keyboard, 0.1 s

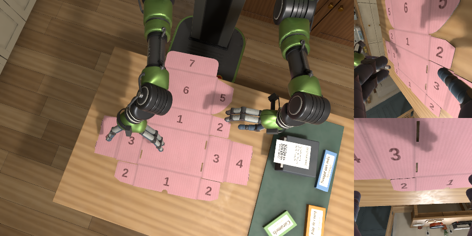R -141 848 81, -4 88 -47, 99 -3 -14, 126, tips 0 -90 137, 12 88 138, -12 88 138. L 192 815 147, -79 61 8, 58 78 -24, 79, tips 0 49 146, 12 -47 147, -12 -47 147. Base. Camera 933, 0 98 19, 100 0 0

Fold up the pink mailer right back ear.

R> f1
